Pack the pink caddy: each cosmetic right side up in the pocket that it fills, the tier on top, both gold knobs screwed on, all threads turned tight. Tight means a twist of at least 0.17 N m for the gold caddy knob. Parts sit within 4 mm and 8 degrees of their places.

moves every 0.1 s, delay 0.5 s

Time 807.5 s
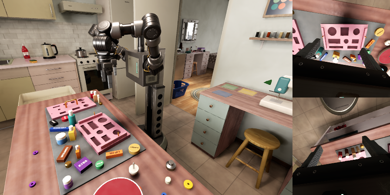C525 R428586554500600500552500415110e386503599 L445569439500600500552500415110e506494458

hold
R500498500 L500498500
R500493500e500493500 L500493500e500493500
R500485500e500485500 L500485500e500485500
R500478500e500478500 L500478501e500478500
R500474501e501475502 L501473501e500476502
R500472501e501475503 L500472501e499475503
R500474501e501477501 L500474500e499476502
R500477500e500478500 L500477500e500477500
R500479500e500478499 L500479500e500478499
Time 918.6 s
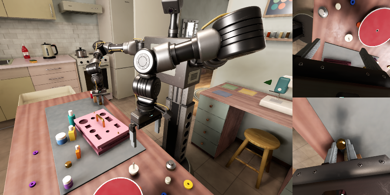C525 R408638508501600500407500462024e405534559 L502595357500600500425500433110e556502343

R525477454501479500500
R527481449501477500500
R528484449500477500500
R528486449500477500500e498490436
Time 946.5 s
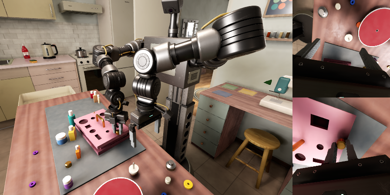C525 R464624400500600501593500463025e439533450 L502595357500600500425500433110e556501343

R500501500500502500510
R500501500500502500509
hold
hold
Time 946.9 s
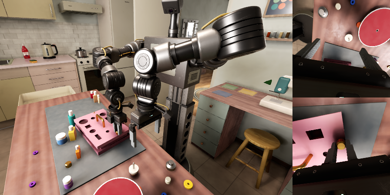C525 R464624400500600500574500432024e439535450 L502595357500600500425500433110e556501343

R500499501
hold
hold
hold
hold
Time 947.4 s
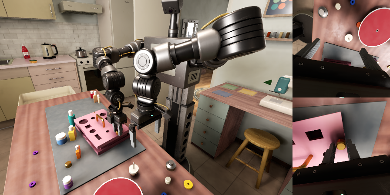C525 R464625400500600500573500431033e439535450 L502595357500600500425500433110e556502343

hold
R500493500
R499486501500499500505
R496480507500498500500e492478504
R491480515500497500500e484473510
R482481529500495500500e473475522
R475484540500493500500e464481532
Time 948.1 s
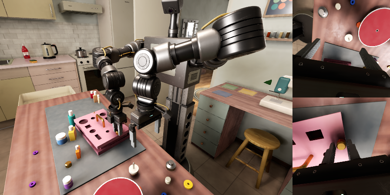C525 R464624400500600500572500431033e439535451 L502595357500600500425500433110e556501343

R470488548500491500500e464476537
R469489549500491500500e465477540
R469491551501491500500e466482544
R470492550501491499500e467490547
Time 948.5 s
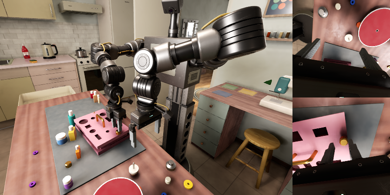C525 R463618403500600500574500433038e436528452 L502595357500600500425500433110e556501343

R469494551501490500500e470492548
R468495551500490500500e472491552
R468496551500490500500
R469496550501491500500
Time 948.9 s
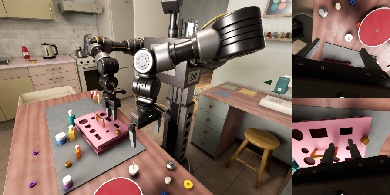C525 R452612420499600500581500441038e422519467 L502595357500600500425500433110e556501343

R469496550501491500500
R469498550501491500500
R469498551500490500500
R469499551500490500500e492499562
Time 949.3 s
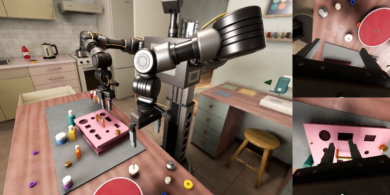C525 R438610443500600500589500454038e407514492 L502595357500600500425500433110e556502343

R469499550500491500500e497500559
R469500551501491500500e500500560
R469500550501491500500e504502558
R469501550500490500500
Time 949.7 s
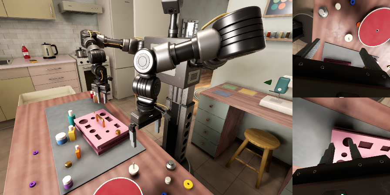C525 R426608463500600500594500466038e401514515 L502595357500600500425500433110e556502343

R469502550500490500500
R469502550500490500500
R469503550501491501500
R469504550501491501500
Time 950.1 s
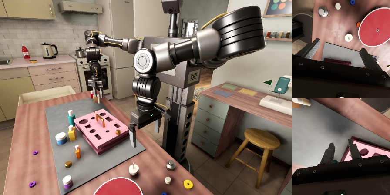C525 R414608483500600500598500479038e401514540 L502595357500600500425500433110e556501343

R470506549500490501500
R469508550500490500500
R469511550500491500500
R470513547501491501500
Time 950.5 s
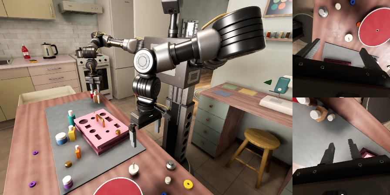C525 R403609501501600500600499490038e405517557 L502595357500600500425500433110e556502343

R475516539501492501500
R480518531501494501500
R488516519500496501500
R494513509
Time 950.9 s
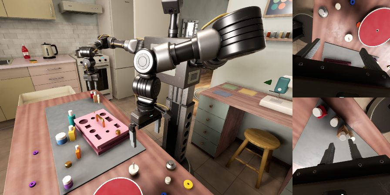C525 R389611524501600500600500505038e413523577 L502595357500600500425500433110e556502343

R498507502
hold
R500500499
hold
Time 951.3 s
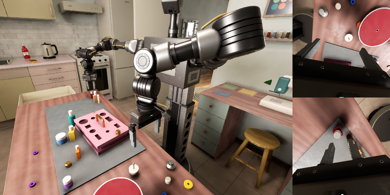C525 R380618539500600500599500515038e416527582 L502595357500600500425500433110e556502343

hold
hold
hold
R500500499
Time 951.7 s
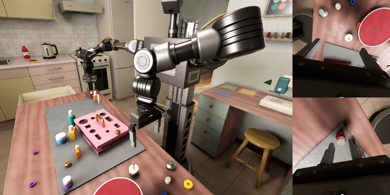C525 R379621540500600500599500516038e416527582 L502595357500600500425500433110e556502343

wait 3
R500502500
R500505500
R500511500
R500515501
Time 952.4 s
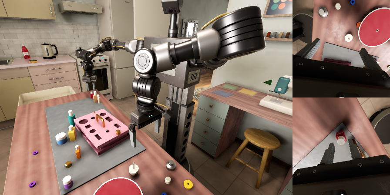C525 R379621540499600500599501516038e416527581 L502595357500600500425500433110e556502343

R500516501
R500513500
R500508499
hold
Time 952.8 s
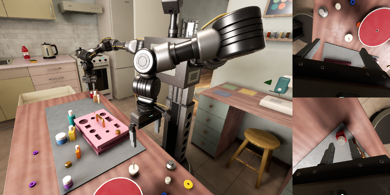C525 R379622540499600500599501516038e416527581 L502595357500600500425500433110e556502343

hold
R500499500500500500480
hold
hold
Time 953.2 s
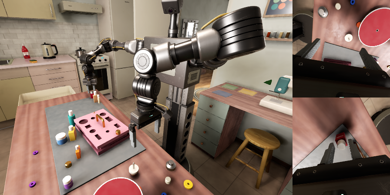C525 R379628540500600500599500516038e415529579 L502595357500600500425500433110e556502343

hold
hold
R501500500500499500495
R501499500
R500494500500500500500
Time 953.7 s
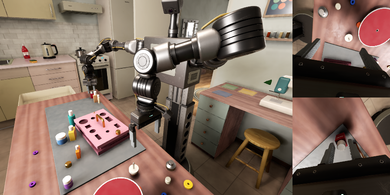C525 R379628540500600500599500516029e415529579 L502595357500600500425500433110e556502343

R500486500
R500472500
R501461500
R502456496
R503457491500499499500
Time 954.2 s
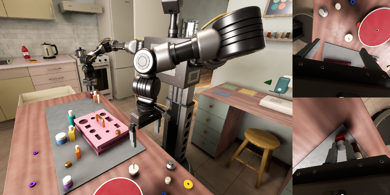C525 R379628540500600500599500516021e415529579 L502595357500600500425500433110e556502343

R507463477501497499500
R512470463501495500500
R516478452501494500500e484479471
R517484448500494500500e483477466
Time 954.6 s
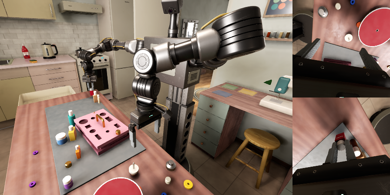C525 R379616540499600500599501516021e417527583 L502595357500600500425500433110e556502343

R517488446499494499500e483476461
R518492446499494499500e484478457
R518494446499494500500e486478455
R518495446500494500500e487483454
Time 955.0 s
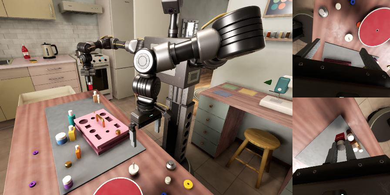C525 R382604532499600500598500519021e415523579 L502595357500600500425500433110e556502343

R518497444500494500500e488488451
R518498445500494500500e490492450
R518500445499493500500e493493449
R518500445499493500500
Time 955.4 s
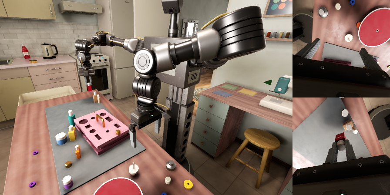C525 R389598508500600501596500529021e407512560 L502595357500600500425500433110e556501343

R518502446499494499500
R518502446500494500500
R518504445500494500500
R517504445500494500500
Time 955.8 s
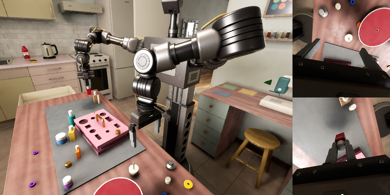C525 R395597489499600501594500535021e403508545 L502595357500600500425500433110e556502343

R518505445499493500500e510502445
R518506446499493500500e513501447
R518508447499494500500e516504447
R517510447500494500500
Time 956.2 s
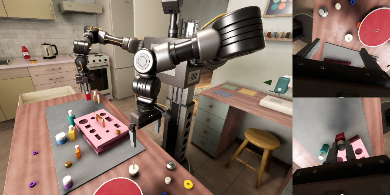C525 R402598467500600500590500544021e402507524 L502595357500600500425500433110e556502343

R517512448500494500500
R516514449499494501500
R514517457499495501500
R511518467499496500500
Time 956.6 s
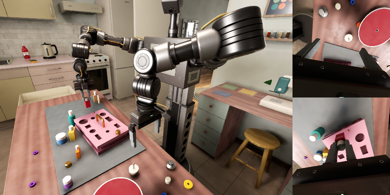C525 R410600442500600500585500553021e407508496 L502595357500600500425500433110e556501343

R506516481500498500500
R502513492
R500507499
hold
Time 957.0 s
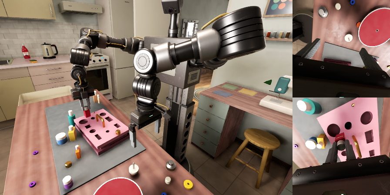C525 R415605424500600500581500558021e413512480 L502595357500600500425500433110e556501343

hold
hold
R500501500
R499503500
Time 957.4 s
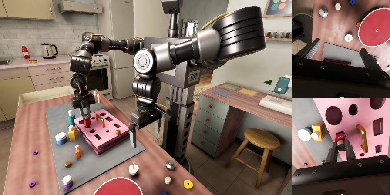C525 R419611414500600501579500561021e419518471 L502595357500600500425500433110e556501343

R499506500
R500508500
R501508500
R500508500
